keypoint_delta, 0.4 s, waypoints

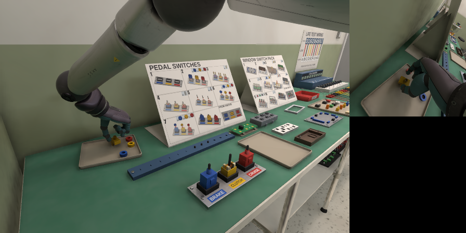R -203 293 572, -14 98 15, 72 -1 69, 20, tips 15 23 124, 15 72 125, 7 43 74, -10 40 66, -22 39 59. Base. Camera 330, 0 36 93, 100 0 0

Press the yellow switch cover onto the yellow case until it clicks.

R500508500503500503497500497t500502500i500497500m500500500r500500500l500500499 B500501500
